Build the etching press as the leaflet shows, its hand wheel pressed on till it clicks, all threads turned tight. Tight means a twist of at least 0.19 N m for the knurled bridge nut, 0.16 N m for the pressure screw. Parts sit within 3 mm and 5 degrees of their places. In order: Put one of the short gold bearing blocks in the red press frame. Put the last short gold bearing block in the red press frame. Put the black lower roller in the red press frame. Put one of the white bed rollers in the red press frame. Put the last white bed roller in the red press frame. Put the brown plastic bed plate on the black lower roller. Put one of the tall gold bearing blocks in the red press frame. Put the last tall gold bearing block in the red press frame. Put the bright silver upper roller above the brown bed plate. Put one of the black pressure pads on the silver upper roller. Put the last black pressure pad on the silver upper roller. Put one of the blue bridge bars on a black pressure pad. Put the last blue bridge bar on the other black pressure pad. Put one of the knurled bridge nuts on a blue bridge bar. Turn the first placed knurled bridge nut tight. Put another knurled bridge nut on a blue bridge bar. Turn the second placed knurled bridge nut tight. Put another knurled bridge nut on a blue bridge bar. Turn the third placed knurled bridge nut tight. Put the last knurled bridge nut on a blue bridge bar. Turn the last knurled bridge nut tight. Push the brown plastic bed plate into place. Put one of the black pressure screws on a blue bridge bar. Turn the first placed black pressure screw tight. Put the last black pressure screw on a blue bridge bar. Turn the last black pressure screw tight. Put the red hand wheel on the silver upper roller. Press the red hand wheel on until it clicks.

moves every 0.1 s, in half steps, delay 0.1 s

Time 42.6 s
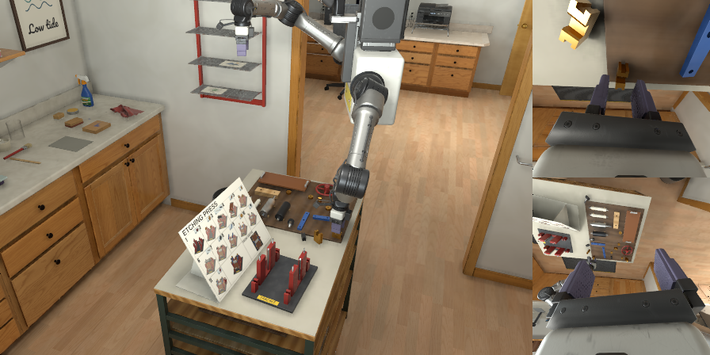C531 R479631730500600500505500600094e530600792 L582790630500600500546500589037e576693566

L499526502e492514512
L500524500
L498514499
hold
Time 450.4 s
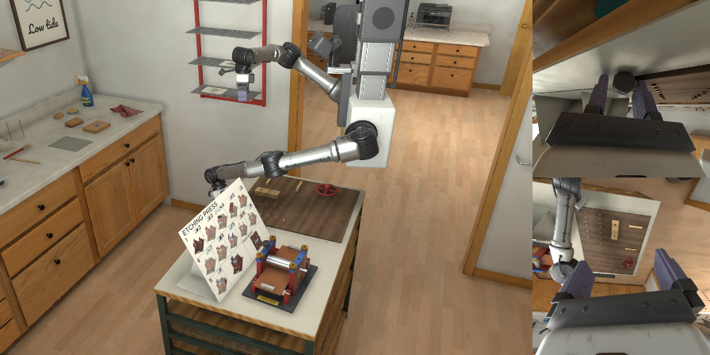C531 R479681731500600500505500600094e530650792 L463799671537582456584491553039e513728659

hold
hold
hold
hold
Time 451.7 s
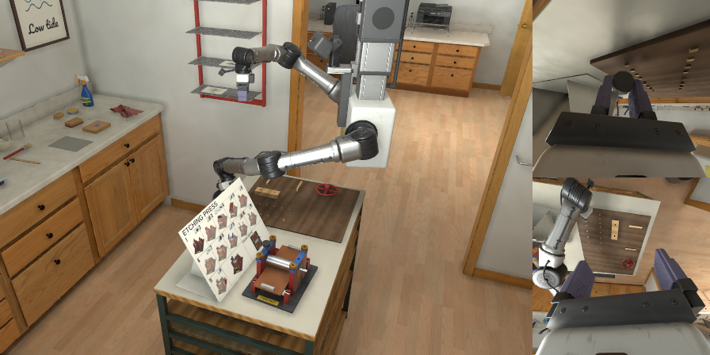C531 R479681731500600500505500600094e530650792 L474790678536582455585492553028e510722645

L557478535e500490483
L538484524
L519494511
hold
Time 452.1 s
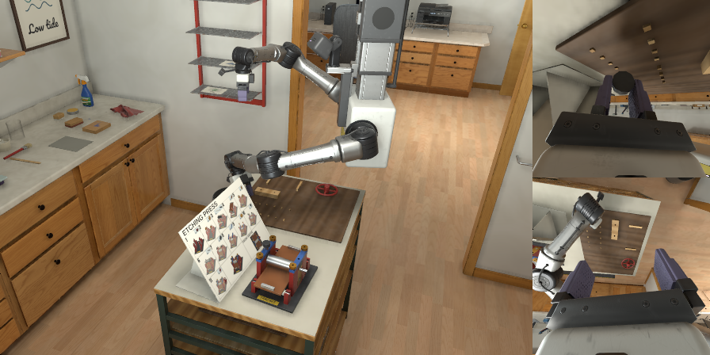C531 R479681731500600500505500600094e530650792 L485786685536582455584492553028e509719641

hold
hold
R500496500 L499496502
R500488500e500488500 L499486502e500486500
R500472500e500474500 L500472500e500470500
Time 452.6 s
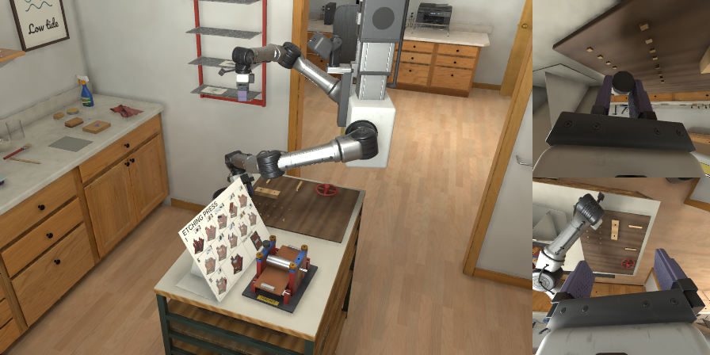C531 R479681731500600500505500600094e530650792 L485786685537582455584491553028e509719641

R498458499e500460500 L498458499e499458497
R500448500e501454498 L500448500e499452497
R500448500e501454498 L500448500e499452497
R500456500e500458500 L500456500e501456498
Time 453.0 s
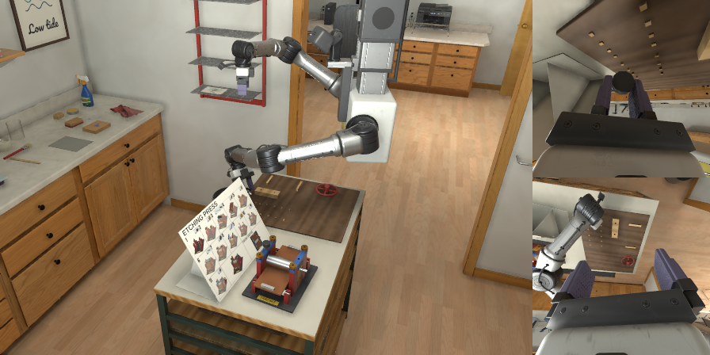C531 R479673730500600500505500600094e531642791 L485777685536582455584491553028e509711641

R500458500e500458500 L500458500e500458500
R500458500e500458500 L500458500e500458500
R500458500e500458500 L500458500e500460500
R500460500e500458500 L500460500e500458500
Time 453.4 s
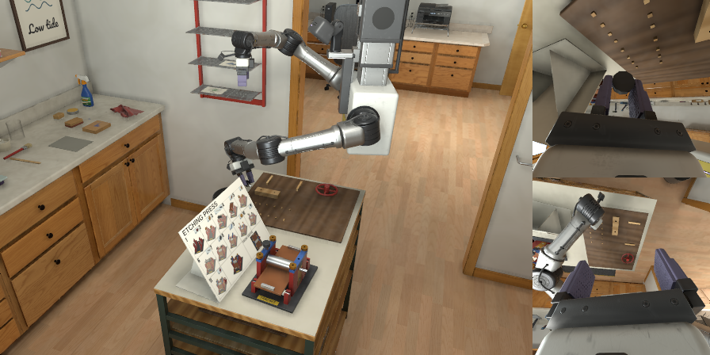C531 R478663731500600500505500600094e531633791 L485768685536582455584491553028e509702641

R500460500e500458500 L500460500e500458500
R500460500e500460500 L500460500e500460500
R500462500e500462500 L500462500e500462500
R500470500e499464502 L500468500e502466501
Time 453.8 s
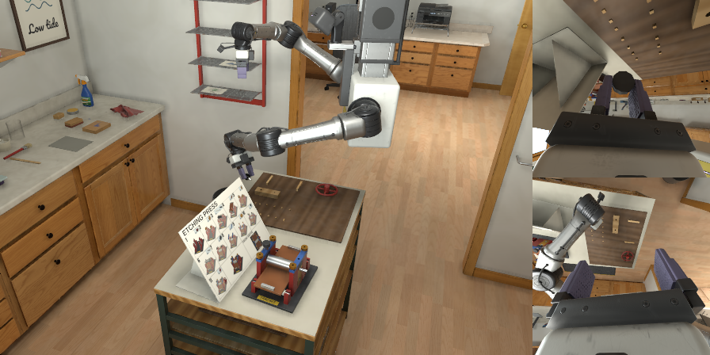C531 R478654730500600500505500600094e531624791 L485759685536582455584491553028e509693641

R500482500e499472504 L500480500e501474503
Re499488504
R500500500
hold
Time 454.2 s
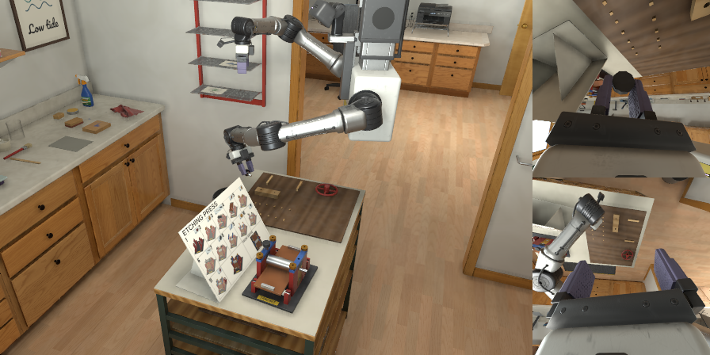C531 R478650731500600500505500600094e530619792 L485755685536582455584491553028e509688641

hold
hold
L516500491506502500500
L535500480513506500500
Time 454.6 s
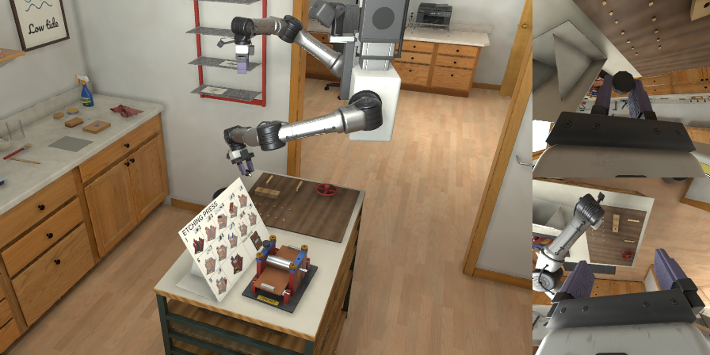C531 R478650730500600500505500600094e530619792 L485755685536582455584491553028e509688641

L560500462521508501500
L578498454529510502500
L588498444533512503500
L587498440533514503500
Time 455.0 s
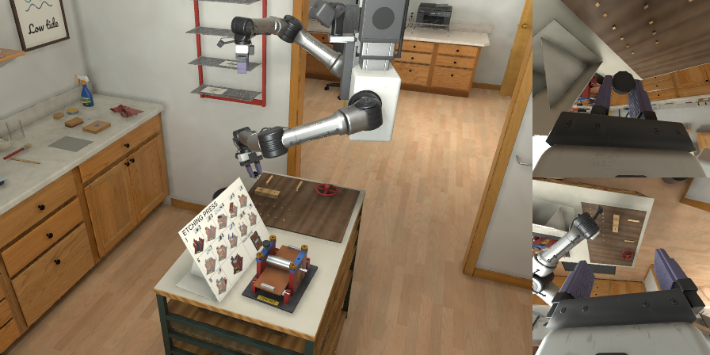C531 R478650731500600500505500600094e530619792 L497755678533588466588486546028e512688623

L582498436535514502500e554496373
L575496431535514502500e563492376
L569496427535514502500e575492380
L563496425535514502500e587490382
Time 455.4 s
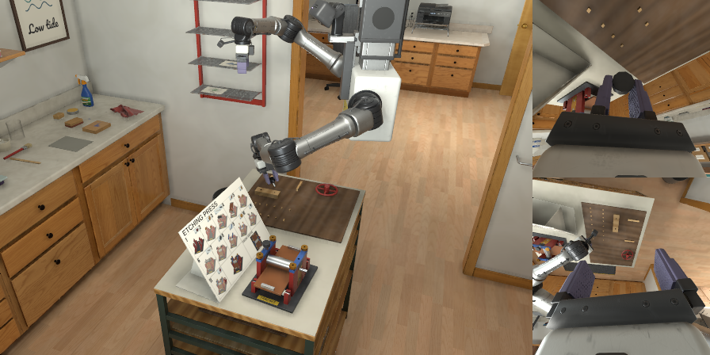C531 R478650730500600500505500600094e530619792 L514754665527595486592478532028e523687596

L554496420535514502500
L549494418535514502500
L541494415535514504500
L538494412535514504500
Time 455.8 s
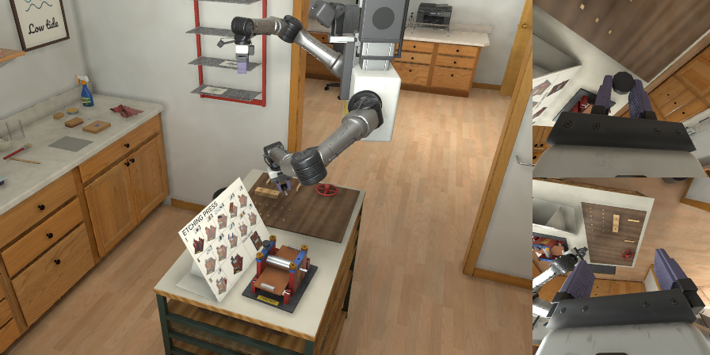C531 R478650730500600500505500600094e530619792 L526753648525596508595474516028e543684572

L534494410535514504500
L532494410533516501500
L530494409533516501500
L527494406535514504500
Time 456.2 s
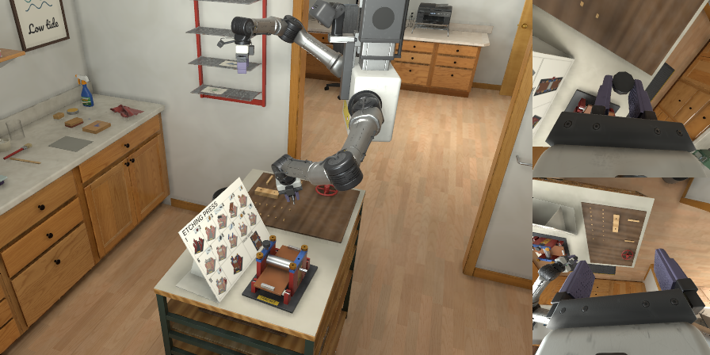C531 R479650730500600500505500600094e530619792 L534752629525592530597474499028e569678557

L524494402535514504500
L519494400535516504500
L514496397533516503500
L508498395533514503500
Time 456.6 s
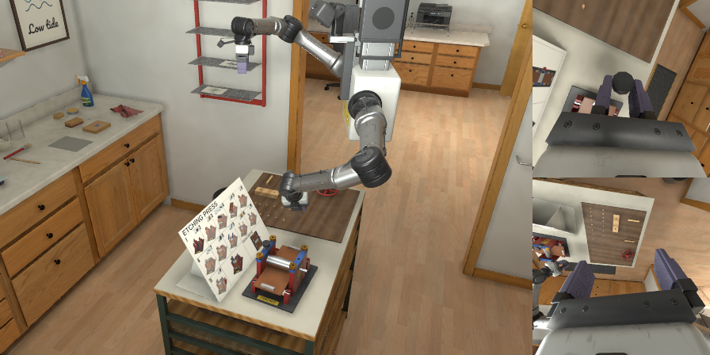C531 R478650730500600500505500600094e530619792 L539751609527582550596479483028e588671551

L502500394533514503500
L495500394531514503500
L491502395529514502500
L486504397528512504500
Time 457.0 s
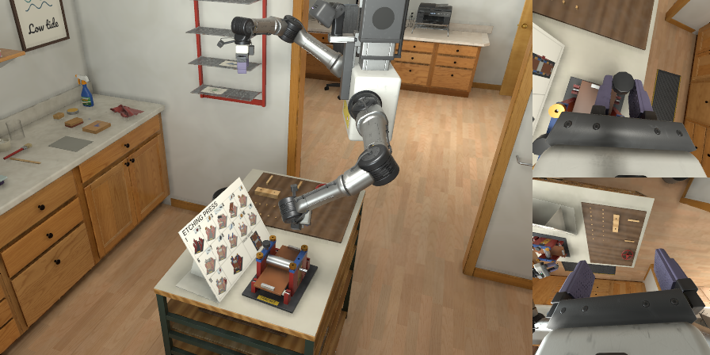C531 R478650730500600500505500600094e530619792 L540750586530569566594487470028e591670551

L481506398527512503500
L483510400525512502500e433540516
L484526420521512501500e423546526
L488542445515508501500
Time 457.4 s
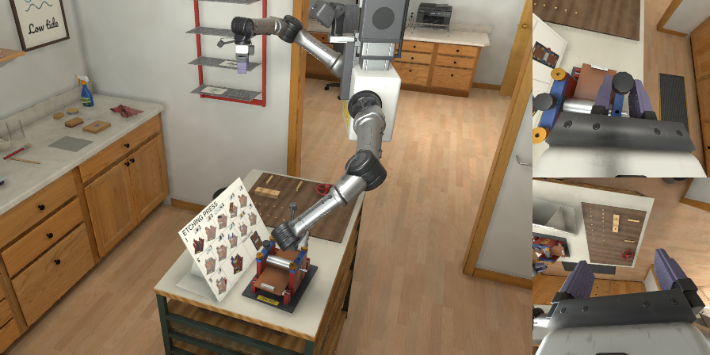C531 R478650730500600500505500600094e530619792 L537751564534555576592497461028e581676553

L494546475506506500500
L500536494
L500520500
hold
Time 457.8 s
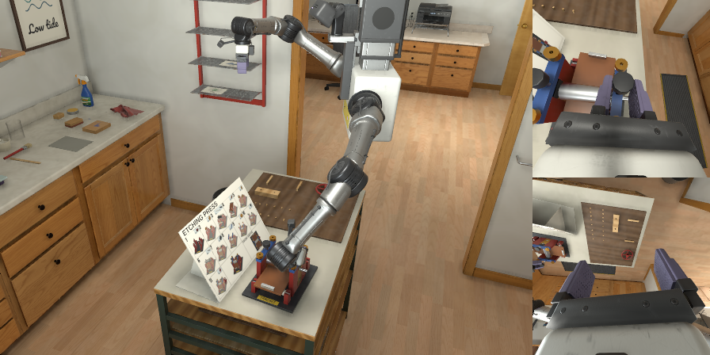C531 R478650730500600500505500600094e530619792 L535759556537550578591500457028e570685558

hold
hold
L500500500503500499500
L500502500505500498500
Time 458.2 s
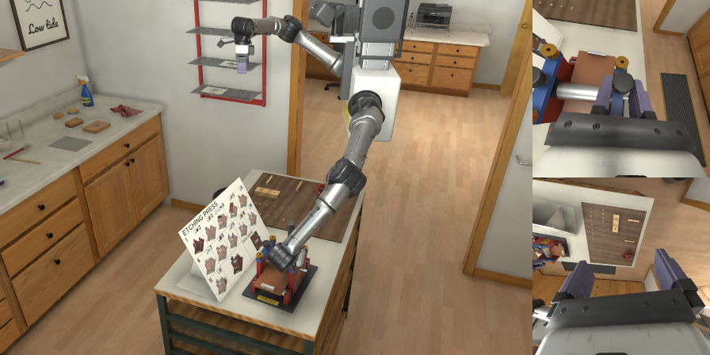C531 R478650730500600500505500600094e530619792 L535760556537550578590500457028e569686558

L499506502505500498500
L499510502
L500512500503500499500
L500514500
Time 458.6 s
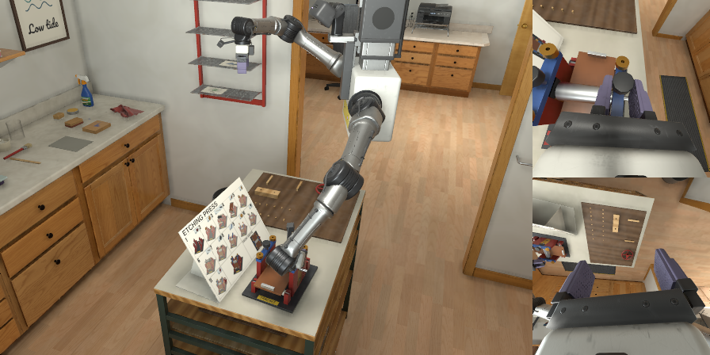C531 R478650730500600500505500600094e530619792 L535761556538547580590500457028e568688559

hold
hold
hold
hold
hold
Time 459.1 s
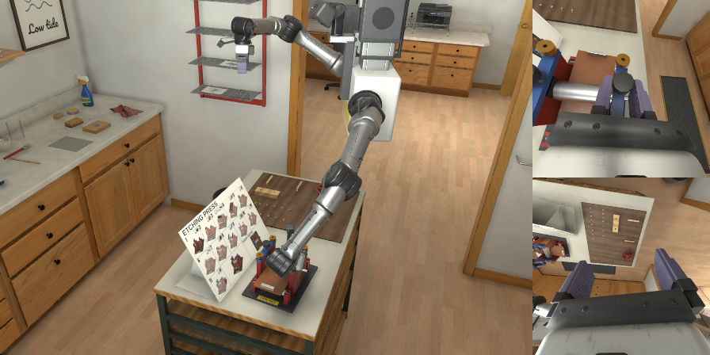C531 R478650730500600500505500600094e530619792 L535763556538547580590500457028e566690560

L500504500
L500510500
L500512500
L500510500e503516503
L501506498
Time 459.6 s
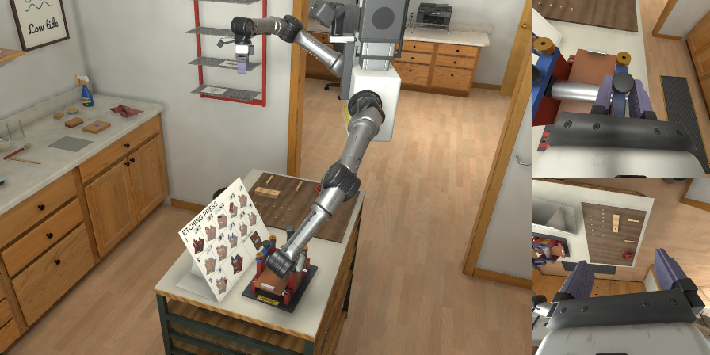C531 R478650730500600500505500600094e530619792 L535764556538547580590500457028e565692561

hold
hold
hold
L500502500499500502510
L500502500499500502509
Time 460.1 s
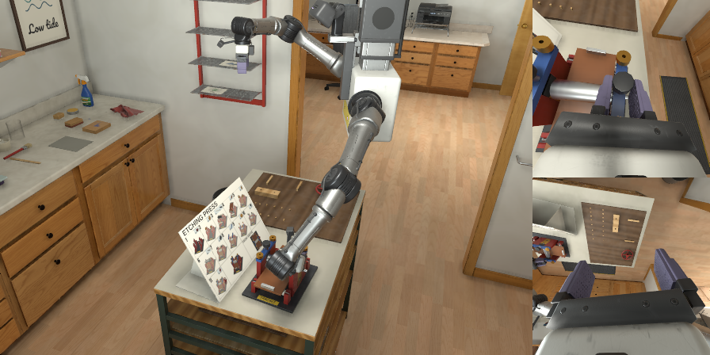C531 R478650730500600500505500600094e530619792 L535765556538546580590500457028e566693561

hold
hold
hold
hold
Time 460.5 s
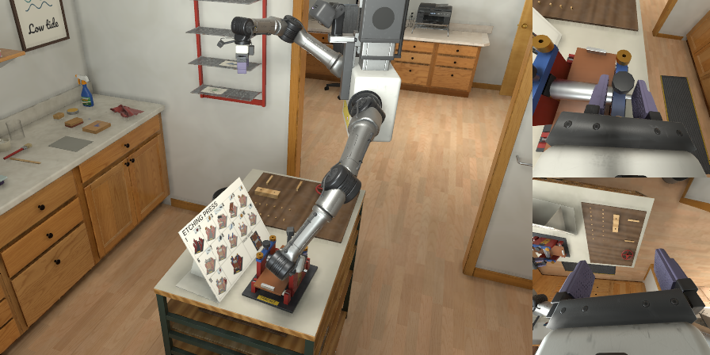C531 R478650730500600500505500600094e530619792 L535765556537547580590501457037e566693561

L500500500496500501500
L500500500490500503500
L500500500482500508500
L500498500474500512500
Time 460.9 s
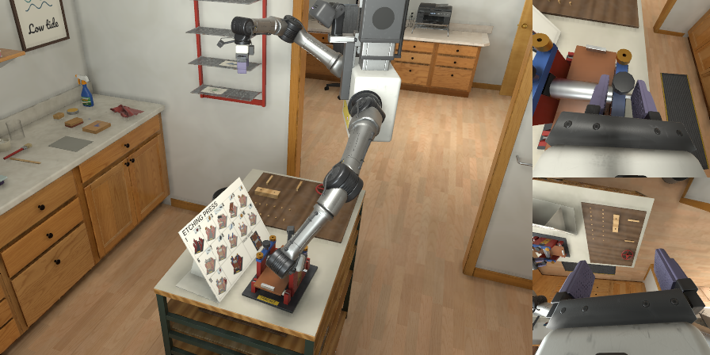C531 R478650730500600500505500600094e530619792 L535765556537551578590500457037e568691560

L500496500469500515500
L499496502467500516500
L499498502466500518500
L500498500466500518500
